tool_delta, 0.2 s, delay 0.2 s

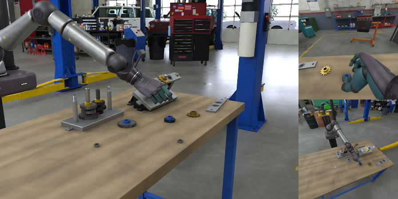R 63 307 1103, 54 77 34, 61 -7 -79, 22, tips 17 21 106, 17 73 107, 7 44 74, -10 40 66, -21 39 59. Base. Camera 1256, 0 27 96, 100 0 0

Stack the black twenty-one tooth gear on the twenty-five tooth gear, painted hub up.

R480510548507493503501t500500500i500500500m500500499r500500500l500500500 B500500500
